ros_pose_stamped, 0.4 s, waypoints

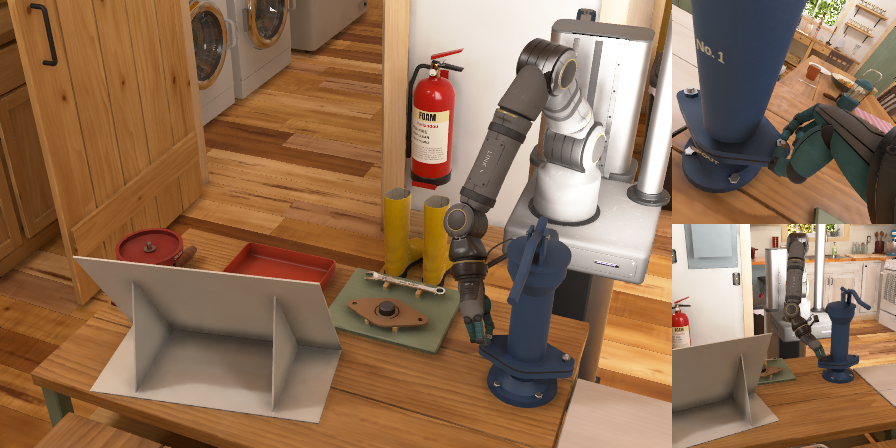R 511 -40 74, 4 38 -92, 100 1 5, 2, tips 15 27 90, 17 48 91, 5 36 57. Base. Camera 1649 198 1035, -77 -36 -53, -41 91 -2
pose: {position: {x: 0.5109, y: -0.0404, z: 0.0738}, orientation: {x: -0.688, y: -0.699, z: -0.154, w: 0.121}}
gripper: {position: 0.0025}
thumb: {thumb_x: 0.0148, thumb_y: 0.0269, thumb_z: 0.0897}
index: {index_x: 0.0167, index_y: 0.0477, index_z: 0.0914}
middle: {middle_x: 0.0054, middle_y: 0.0362, middle_z: 0.0573}
base: {forward: 0.0000, left: 0.0000, turn_left: 0.000}

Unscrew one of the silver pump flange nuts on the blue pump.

pose: {position: {x: 0.5082, y: -0.0390, z: 0.0719}, orientation: {x: -0.308, y: -0.924, z: -0.128, w: 0.188}}
gripper: {position: 0.0001}
thumb: {thumb_x: 0.0154, thumb_y: 0.0330, thumb_z: 0.0873}
index: {index_x: 0.0167, index_y: 0.0417, index_z: 0.0881}
middle: {middle_x: 0.0054, middle_y: 0.0362, middle_z: 0.0547}
base: {forward: 0.0001, left: 0.0000, turn_left: 0.000}
